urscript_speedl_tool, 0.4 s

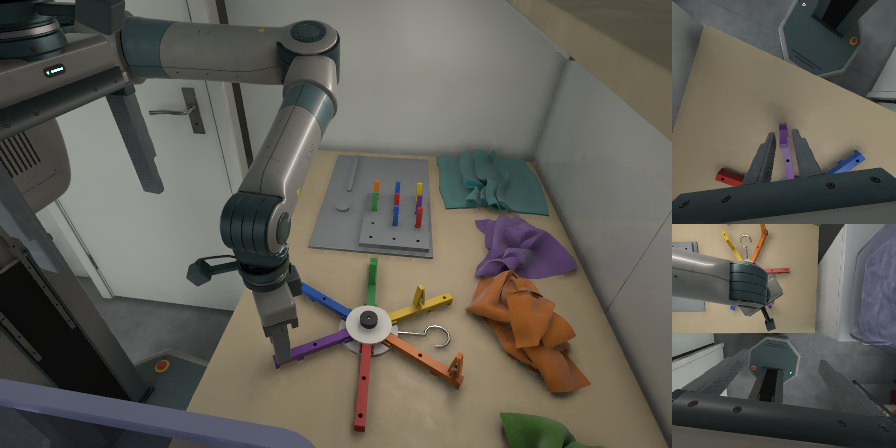R -252 234 321, 0 100 0, -32 0 -95, 128. L -108 542 366, 0 100 0, -38 0 93, 30. Base. Camera 592, -2 62 79, 100 3 0

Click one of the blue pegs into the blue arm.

speedl(in_tool([0.000, 0.000, 0.000, 0.00, 0.00, 0.00]), a=5) # right
rq_move(0) # right
speedl(in_tool([-0.018, 0.011, -0.098, 0.01, -0.02, -0.04]), a=5) # left
rq_move(195) # left
set_base([0.000, 0.000, 0.000])
